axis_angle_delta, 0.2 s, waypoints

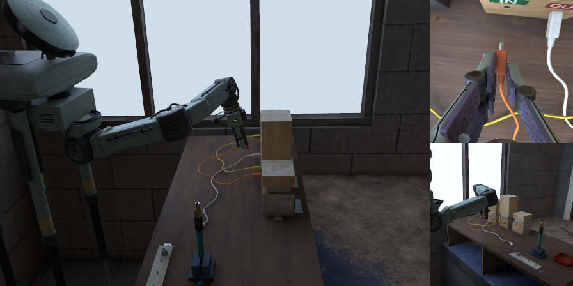R 699 347 70, 24 6 -97, 27 -96 1, 11. Base. Camera 1039 -1153 768, -26 87 -41, 96 27 -5

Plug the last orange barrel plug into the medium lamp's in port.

position: 2.0 0.4 -0.7; rotation: 0.02 -0.09 -1.00 5.7; gripper: 0.0
base: 0.0 0.0 0.0
